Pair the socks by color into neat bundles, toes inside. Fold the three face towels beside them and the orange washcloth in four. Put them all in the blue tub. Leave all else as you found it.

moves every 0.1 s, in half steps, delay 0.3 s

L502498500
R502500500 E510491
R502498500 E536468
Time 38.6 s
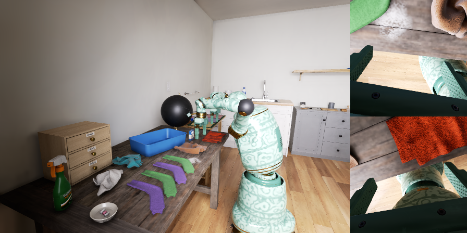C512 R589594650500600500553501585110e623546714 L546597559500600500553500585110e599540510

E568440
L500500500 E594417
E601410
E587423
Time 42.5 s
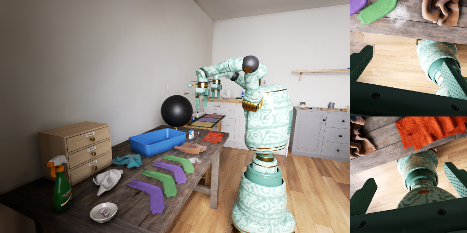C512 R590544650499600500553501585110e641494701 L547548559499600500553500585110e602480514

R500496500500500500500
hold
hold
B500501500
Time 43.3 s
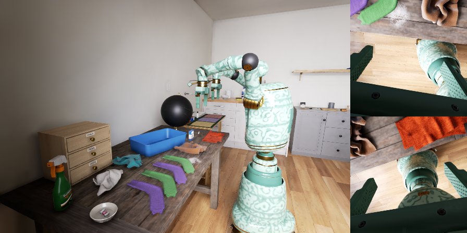C512 R589544650499600500553501585110e641493700 L546547559499600500553500585110e601480513

B501521502
B501524502
B500528502
B500532503
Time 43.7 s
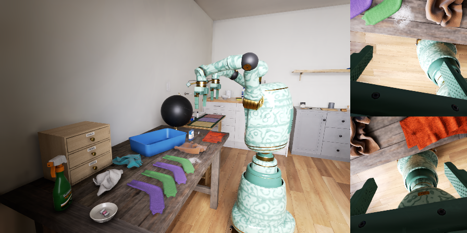C512 R586544644499600500553501585110e636493694 L543547553499600500552500585110e597480506

B501536503
L499500497 B501538503
B500541504
B500545505
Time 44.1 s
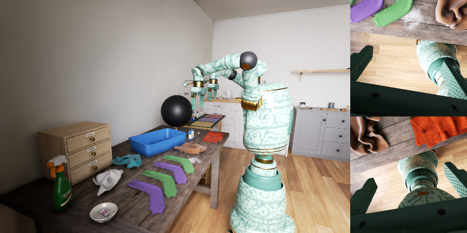C512 R578544633499600500552501585110e628493682 L537547541499600500552500586110e591480494

B501547504
B501549504
B501551505
B501553505
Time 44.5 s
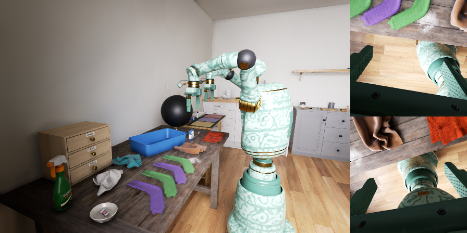C512 R568544616499600500551501586110e617493665 L527547524499600500551500586110e582480477

B500554505
B500555505
B501556505
B501557505
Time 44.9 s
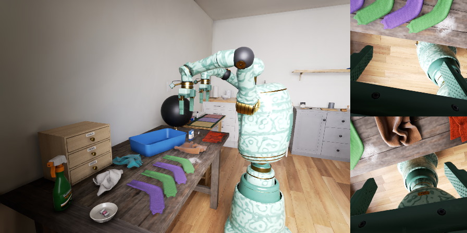C512 R555544595499600500550501587110e603493645 L516547503499600500550500587110e571480456

B501557505
B501557506
B500557506
B500556505
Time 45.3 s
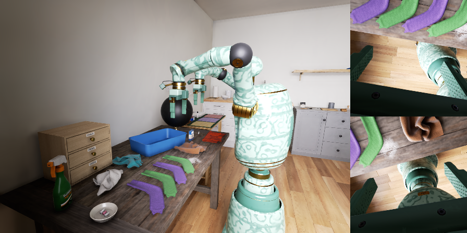C512 R542544573499600500548501588110e589493623 L504547479499600500548500588110e560480434

B501555505
B501554505
B501552505
B501550505
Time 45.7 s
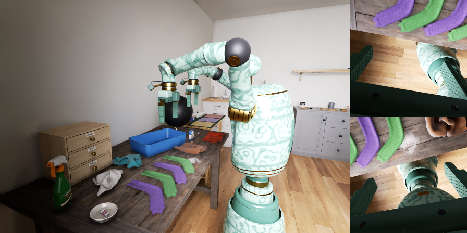C512 R529544549499600500547500588110e576493600 L493547455499600500547500588110e549480411

B501548504
B500546504
B500543504
B501540504
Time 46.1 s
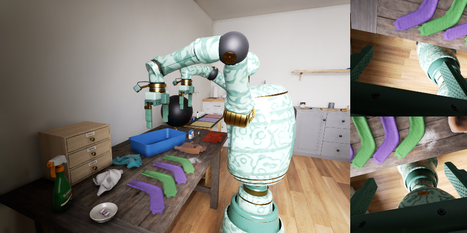C512 R517544528499600500545500589110e564493580 L482547434499600500545500589110e540480391

B501537503
B500534503
B500531503
B501527503
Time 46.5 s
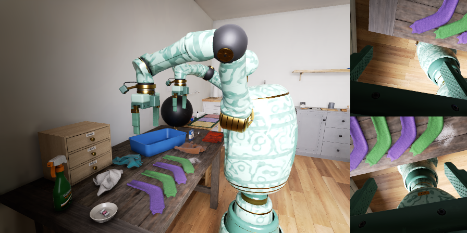C512 R508544511499600500544500590110e554493564 L474547416499600500544500590110e533480374

B501523502
B500519502
B500515501
B500512501
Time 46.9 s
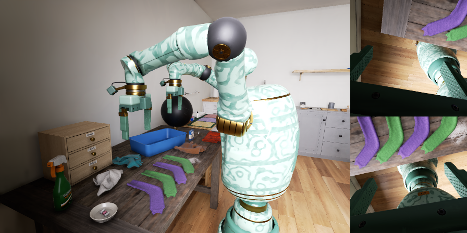C512 R502543498499600500544500590110e548493553 L469547403499600500544500590110e528480363

B500508501
hold
hold
hold
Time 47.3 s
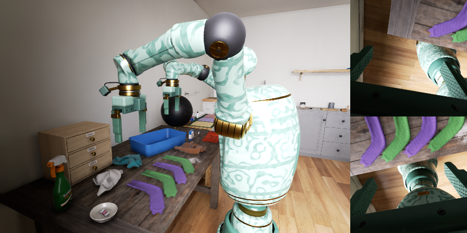C512 R499544492499600500543500590110e545493548 L466547397499600500543500590110e526480358

hold
hold
hold
hold
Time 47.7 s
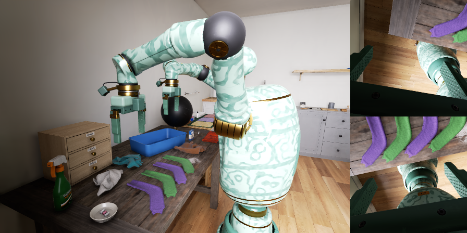C512 R499544492499600500543501590110e545493548 L466547397499600500543500590110e526480358

E499501
E485507
E458519
E424534
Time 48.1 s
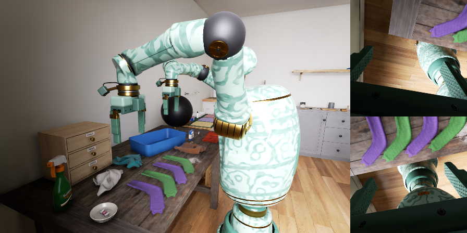C512 R499544492499600500543501590110e545493548 L466547397499600500543500590110e526480358

E394548
E373558
E365562
E372558
